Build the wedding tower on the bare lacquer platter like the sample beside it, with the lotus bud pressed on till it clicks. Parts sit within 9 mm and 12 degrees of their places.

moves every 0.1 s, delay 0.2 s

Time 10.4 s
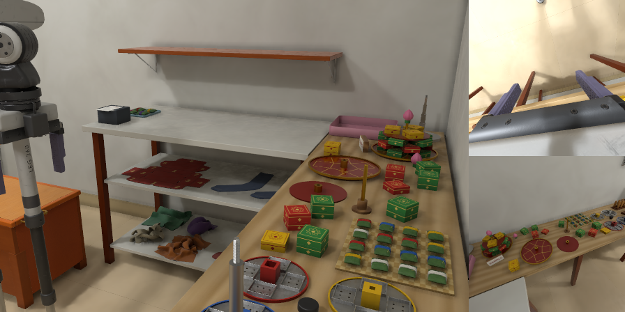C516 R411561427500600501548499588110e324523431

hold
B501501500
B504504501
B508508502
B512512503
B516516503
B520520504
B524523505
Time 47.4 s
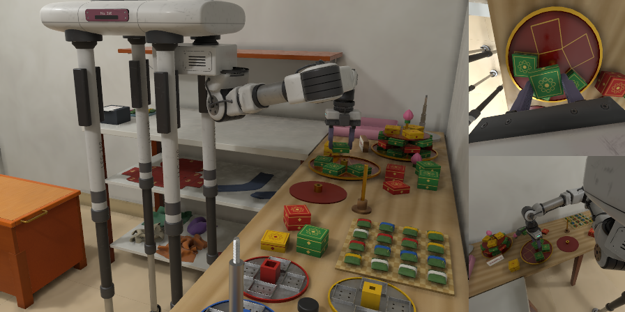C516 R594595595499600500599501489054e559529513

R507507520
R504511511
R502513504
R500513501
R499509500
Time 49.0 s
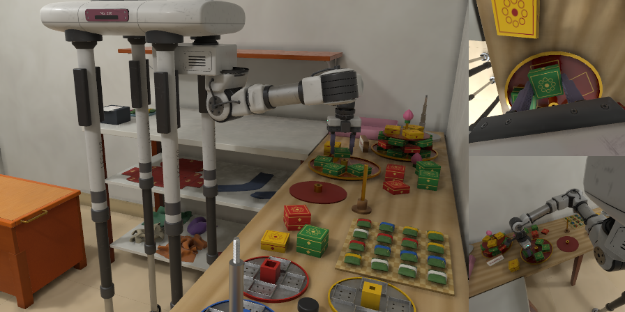C516 R600607610500600500599500489054e571534526

R500507500500500500513
hold
R500501500
hold
hold
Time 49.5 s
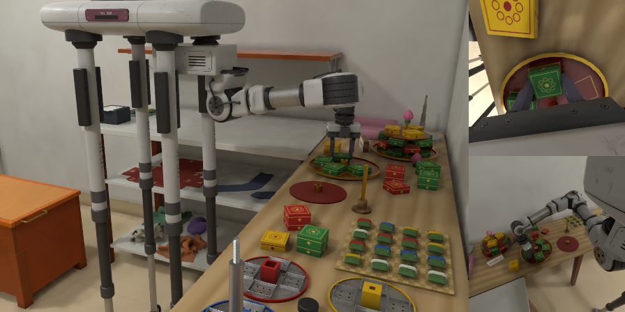C516 R600610610500600500599500489054e572536526

hold
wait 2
R501488499
R503477496500498500500
R511476488500492500500
R520482479500486500500
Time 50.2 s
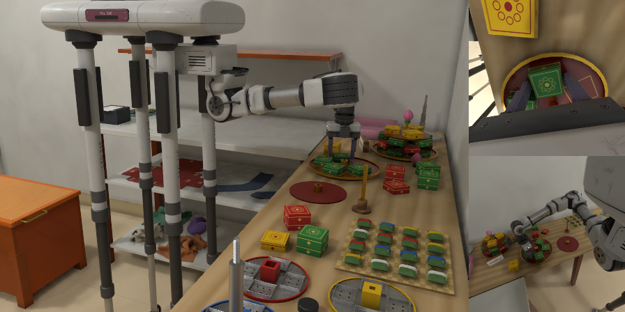C516 R600608610500600500599500489067e571535526

R525487475500483500500
R525489474500482500500
R525490474500482500500
R525492474500482500500
R525493473500482500500
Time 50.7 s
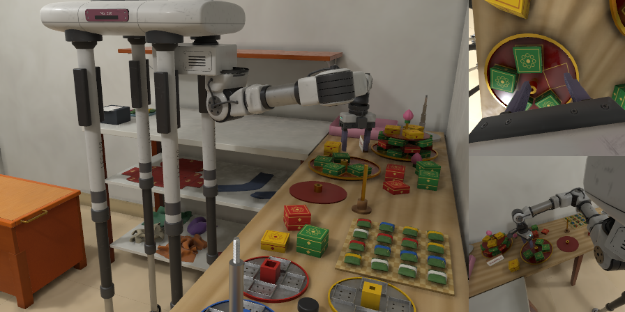C516 R610599599500600501599500513067e567533521

R525494474499482500500
R525494474499482500500
R525495474500481500500
R525496473500481500500
R526498474500482499500
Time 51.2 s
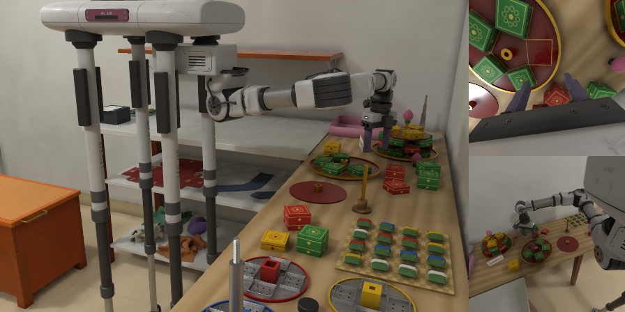C516 R623595585499600500589500545067e565535517

R525499474499482499500
R525499474499482500500
R525500474500482500500
R525501474500482500500
R525502474499482500500
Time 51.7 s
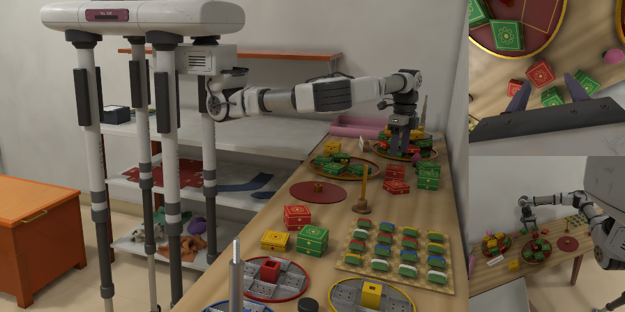C516 R637593570500600500569500573067e565538517

R523502476499483500500
R520502480500485500500
R516503483500488500500
R510507489500492499500
R506511494500496499500
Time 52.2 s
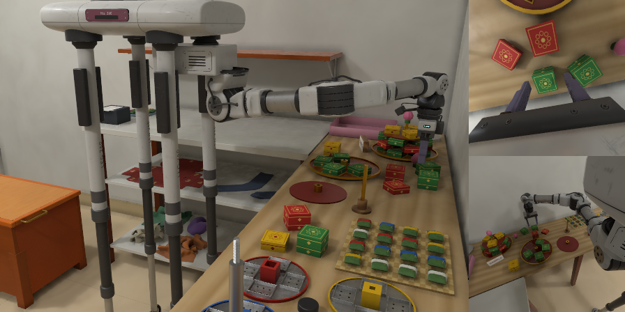C516 R649594557499600500543500590067e568540520

R503514497
R501515500
R499511500
R500506500
R500502500
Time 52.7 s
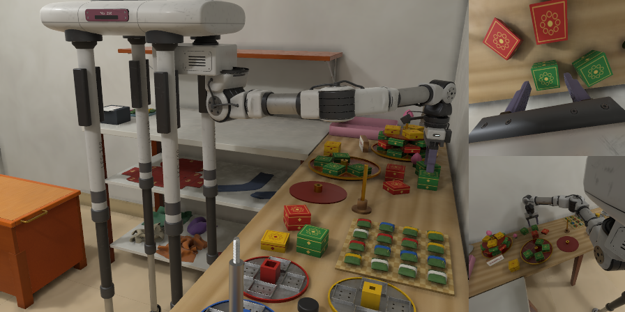C516 R652600554500600501535500594067e569544520

hold
hold
R501505499499503500497
R502509498499506500496
R502512498
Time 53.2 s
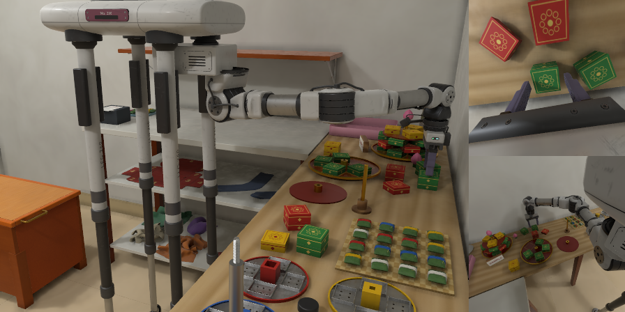C516 R652602554500600500536500593067e569545520

R501511499
R500508500500500500497
R500504500
R500501500500500500497
hold
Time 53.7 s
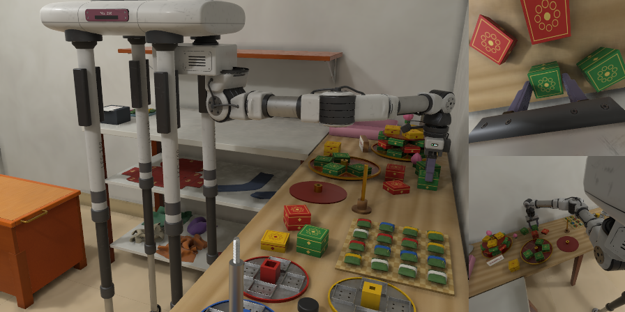C516 R653607553500600500541501591060e569547520

R500500500500500500497
hold
R500498500500501500497
R499488501501501499500
R497477504501502499500
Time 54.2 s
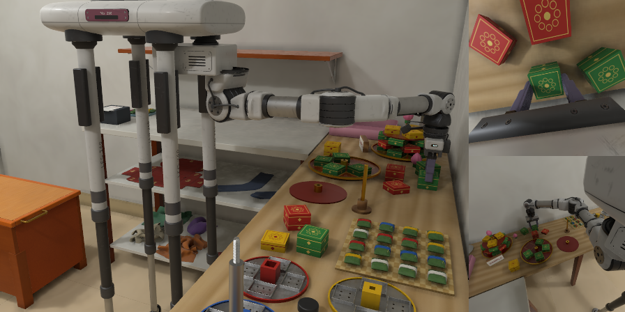C516 R653607553500600500541501591054e569547520

R488476513500509500500
R479482524500515500500
R475488528500518500500
R474491528501519500500
R474493529501519500500
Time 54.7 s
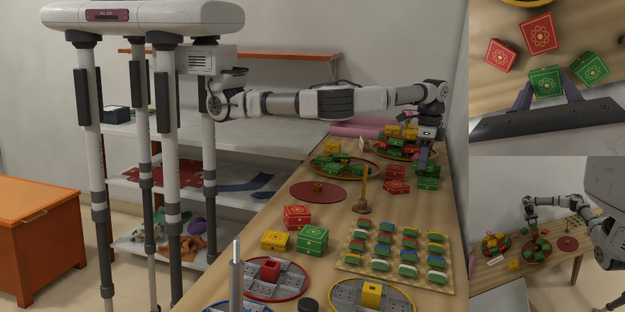C516 R648598559501600500552500585053e567542519

R474494529500518500500
R474496529500518500500
R474497528500519500500
R474499528501519501500
R475500529501519500500
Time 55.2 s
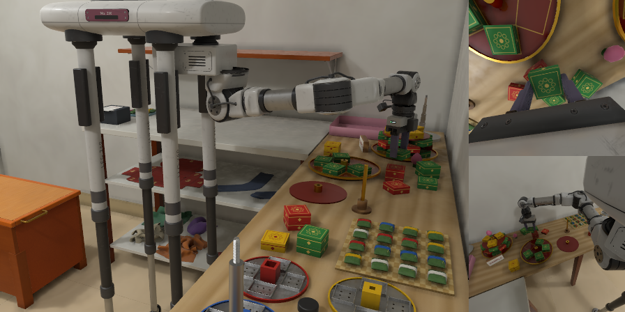C516 R633595576501600500580499560053e565537517

R475501529500519500500
R475502527500518500500
R479503523501515500500
R484504518501512500500
R490507512500508501500
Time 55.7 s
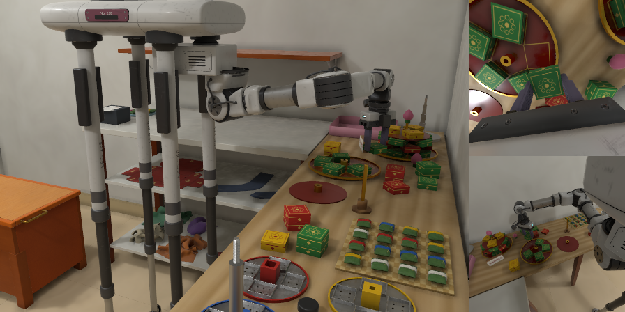C516 R621595590501600499595499532053e566534519

R494511507500504501500
R497514503
R499513501e502510499
R500509500
R500506500
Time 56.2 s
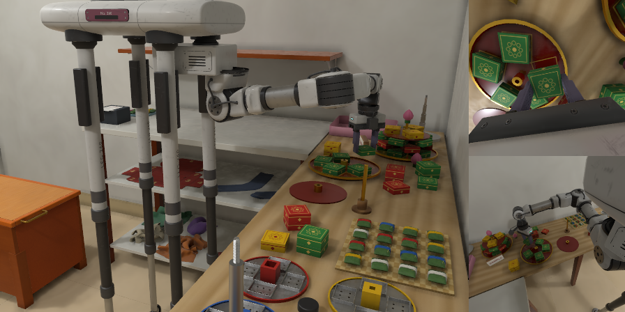C516 R615600596500600500598500520053e567535520

R500503500
hold
hold
R500505500
R500511501
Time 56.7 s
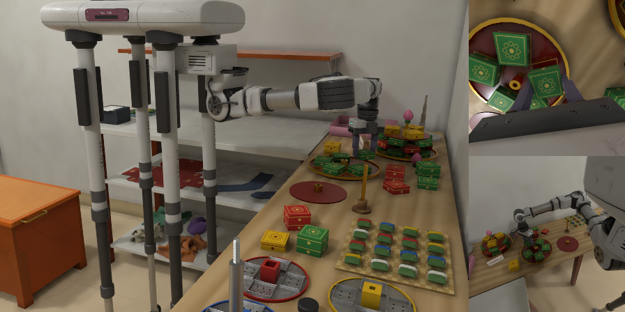C516 R615603596500600500598500520053e568537520

R500515501
R500515500
R499511500
R500507500500500500513
R500503500
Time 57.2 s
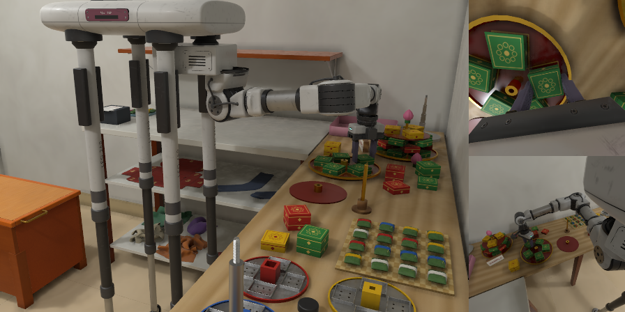C516 R615608596500600500598500520053e568540520

hold
hold
hold
hold
hold
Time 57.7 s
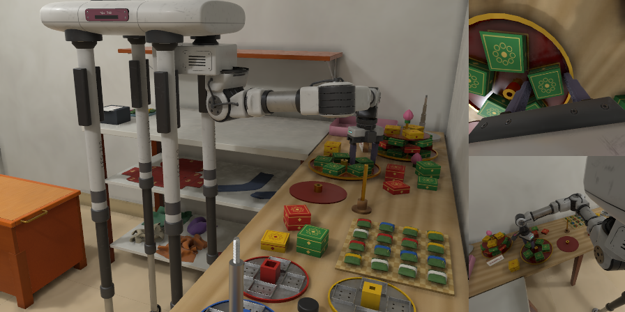C516 R615610596500600500598500520066e568541520

hold
R501488499500501500500
R503477497500503500500
R508475488500508500500
R513480479500514500500
R517484474500518500500
R518488474500518500500
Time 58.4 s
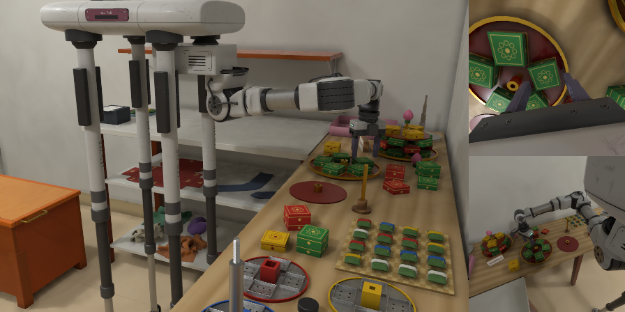C516 R617603594500600500599500514066e567537519

R517490474500518500500
R517492473500519500500
R517493474500518500500
R516495475500517500500
R514497479500515500500
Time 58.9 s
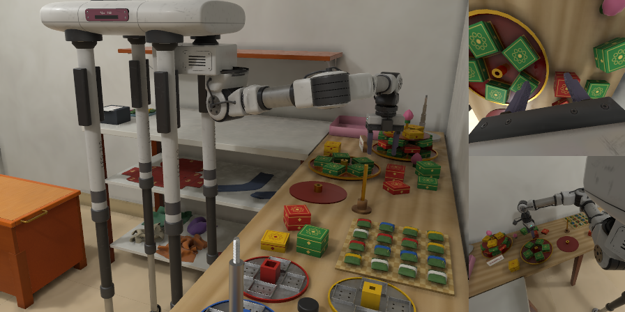C516 R626596580500600500598500480066e563534516

R511500484500511499500
R507505490499507499500
R504510494499504500500
R502513498
R501514500
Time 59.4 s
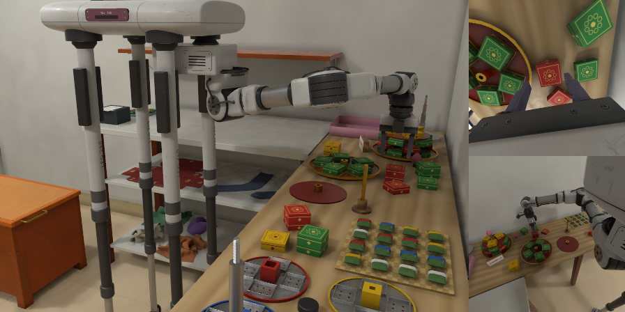C516 R632596569501600500590499457066e561534514

R500511500
R499507500
hold
hold
hold
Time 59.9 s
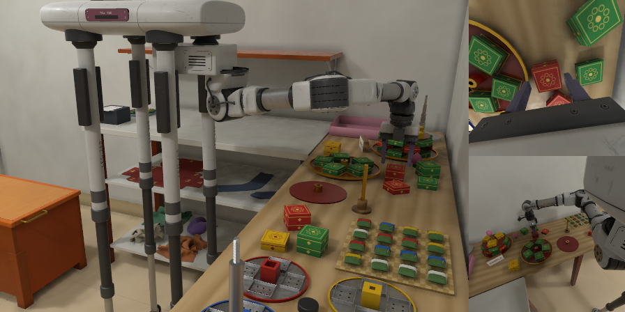C516 R633602569500600499590500456066e562536514

R501504499501500500497
R501509497
R500512497
R500511499
R500508500
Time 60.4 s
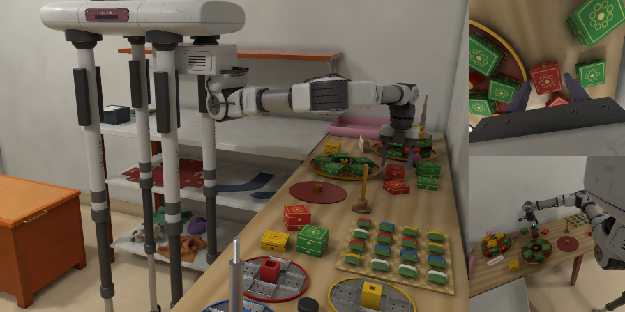C516 R633604568500600500590500456066e562538513

R500504500500500500497
hold
R500500500500500500497
hold
R500500500500500500497
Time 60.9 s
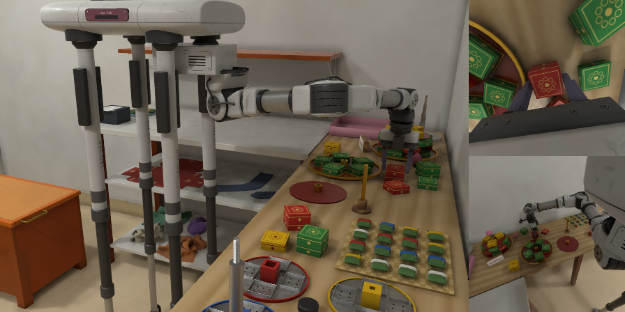C516 R633607568500600500590500456057e562539513

hold
R500500500500500500497
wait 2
R500497501
R499488501
R496478503
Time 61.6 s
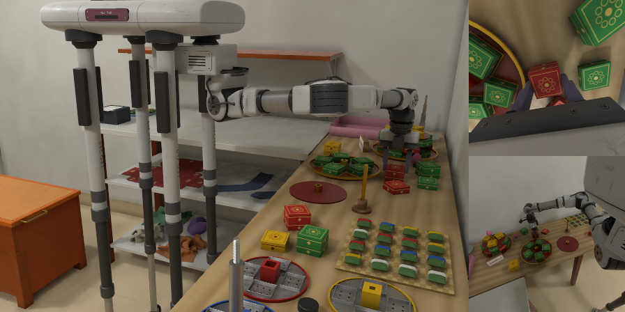C516 R633607568500600500590500456053e562539513

R487474512500499500500
R476474521
R470477527
R469482527500499500500
R473488524
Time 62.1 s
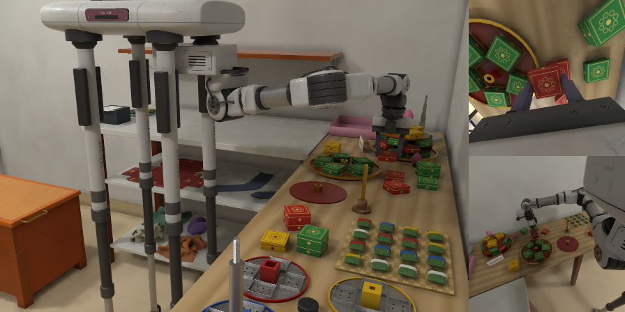C516 R626595575500600500590500457053e560533513

R479495518
R487502512500499501500
R494509506
R498513503
R499513501
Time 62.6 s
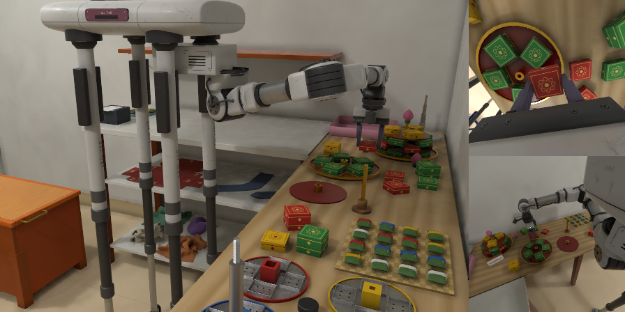C516 R614592585500600500591500459053e559528514

R500509500
R500505499
R500502500
R500501500
hold
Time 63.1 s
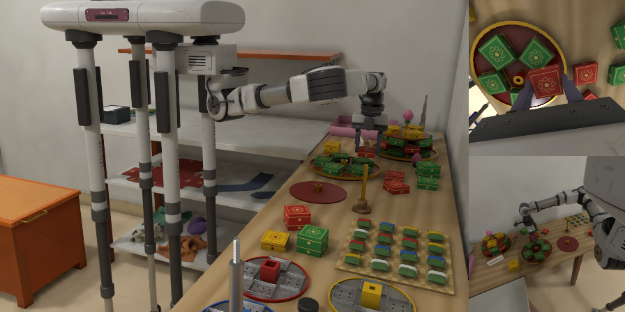C516 R614597585500600500591500459053e560531514

hold
R500505500
R499510500500501500500
R499514500
R500514500
R500511500
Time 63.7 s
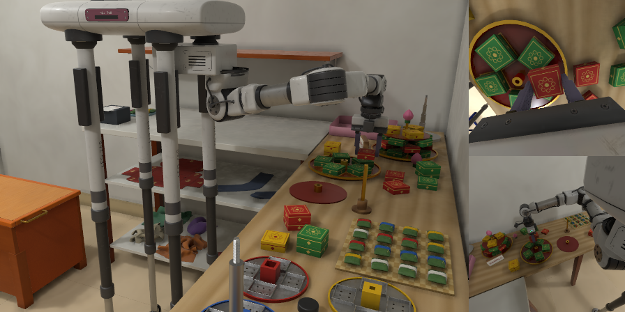C516 R614600585500600500591500458053e561532514

R500507500500500500513
hold
hold
hold
R500500500
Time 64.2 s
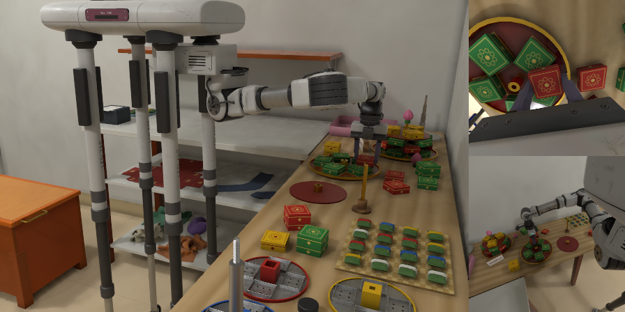C516 R614605585500600500591500458053e561534514

hold
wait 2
R500488499500499500500
R501476495500497499500
R505477482500492499500
R509486468500486500500
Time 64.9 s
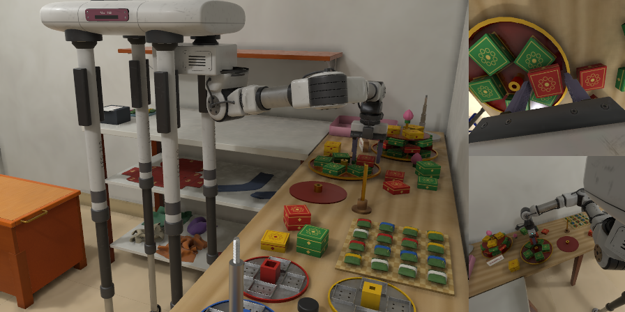C516 R614601585500600500591500459066e560532513

R512495462500482501500
R512500461500481501500
R511502461500481500500
R511504461499481500500
R511505461499481500500
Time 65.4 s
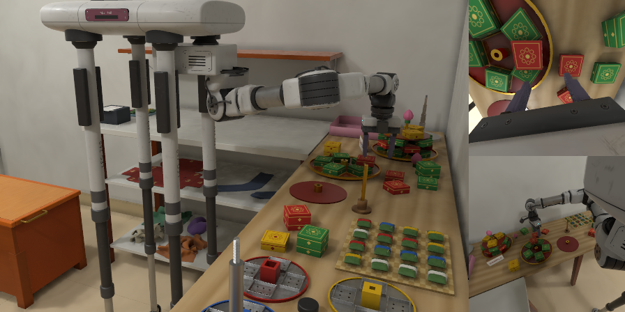C516 R618596569500600501599500483066e554533507

R511507463500482500500
R509507468500485500500
R507507476500488500500
R505509484500492500500
R503513491499495500500
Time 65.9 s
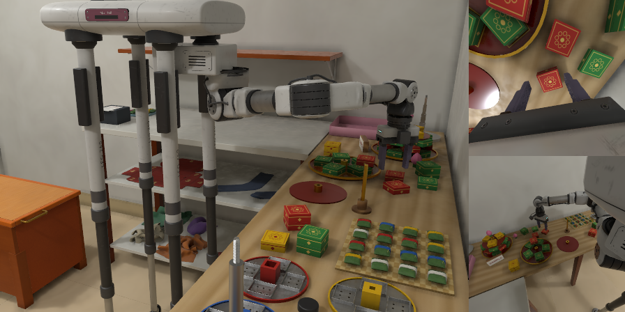C516 R624599548500600501598500518066e547538501

R502515497
R501514500
R500510500
R499506500
R500503500
